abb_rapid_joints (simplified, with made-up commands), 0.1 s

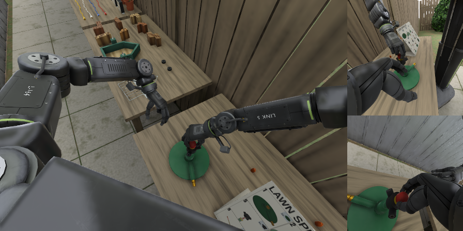R joints 94 13 -135 100 -54 13 128, 383 39 188, 0 0 -100, -21 98 0, 22, tips 13 20 104, 20 54 105, 5 55 105, -8 34 49, -18 33 44. L joints 75 46 -104 77 133 -76 -69, 420 210 225, -51 4 -86, 8 100 0, 53, tips 13 -6 105, 20 -72 105, 5 -72 105, -8 -34 55, -18 -33 50. Torso joints 912. Base. Camera 121 26 770, 52 18 -83, 33 -94 0
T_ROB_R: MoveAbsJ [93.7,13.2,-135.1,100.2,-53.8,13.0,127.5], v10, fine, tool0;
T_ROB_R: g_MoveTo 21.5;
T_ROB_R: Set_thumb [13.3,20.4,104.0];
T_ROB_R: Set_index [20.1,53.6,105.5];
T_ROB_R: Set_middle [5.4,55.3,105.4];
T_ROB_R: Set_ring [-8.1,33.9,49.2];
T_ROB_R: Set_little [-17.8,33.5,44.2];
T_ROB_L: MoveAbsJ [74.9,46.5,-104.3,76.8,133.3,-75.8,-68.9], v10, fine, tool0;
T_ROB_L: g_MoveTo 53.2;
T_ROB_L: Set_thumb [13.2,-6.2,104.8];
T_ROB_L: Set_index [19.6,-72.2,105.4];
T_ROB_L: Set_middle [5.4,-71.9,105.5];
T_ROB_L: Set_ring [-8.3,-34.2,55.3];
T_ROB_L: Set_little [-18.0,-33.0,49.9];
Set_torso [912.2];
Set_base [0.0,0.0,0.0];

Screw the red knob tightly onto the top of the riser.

T_ROB_R: MoveAbsJ [99.5,8.0,-143.9,103.9,-49.9,-0.5,137.3], v400, fine, tool0;
T_ROB_R: g_MoveTo 6.7;
T_ROB_R: Set_thumb [13.8,29.9,102.0];
T_ROB_R: Set_index [18.8,46.8,103.7];
T_ROB_R: Set_middle [4.5,47.1,102.5];
T_ROB_R: Set_ring [-8.2,33.9,49.1];
T_ROB_R: Set_little [-17.7,33.4,43.5];
T_ROB_L: MoveAbsJ [74.9,46.4,-104.3,76.9,133.2,-75.8,-68.8], v10, fine, tool0;
T_ROB_L: g_MoveTo 53.4;
T_ROB_L: Set_thumb [13.8,-6.1,104.8];
T_ROB_L: Set_index [19.6,-73.2,105.4];
T_ROB_L: Set_middle [5.5,-71.8,105.5];
T_ROB_L: Set_ring [-8.4,-34.2,55.5];
T_ROB_L: Set_little [-17.4,-33.2,49.9];
Set_base [0.1,0.0,0.0];
